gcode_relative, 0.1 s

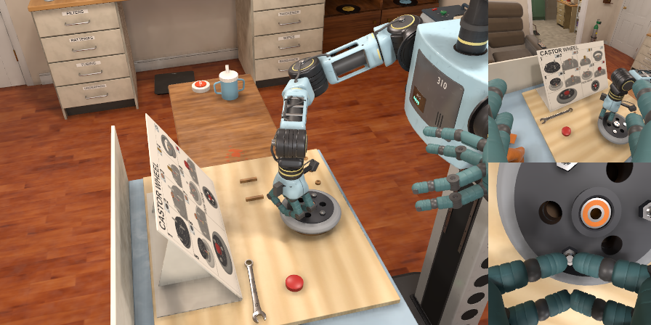R 454 7 58, -1 0 -100, -48 88 0, 3, tips 19 -9 109, 19 10 109, -19 6 108, -19 -5 108. L 334 346 445, 78 -56 -27, -55 -83 11, 112, tips 19 66 131, 19 -66 131, -19 -66 131, -19 66 131. Base. Camera 721 883 942, -14 -78 -62, -98 21 -4

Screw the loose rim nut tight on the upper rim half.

T1 G91 G1 X0.2 Y-3.8 Z0.0 A-0.1 B0.0 C-11.1 S0.0
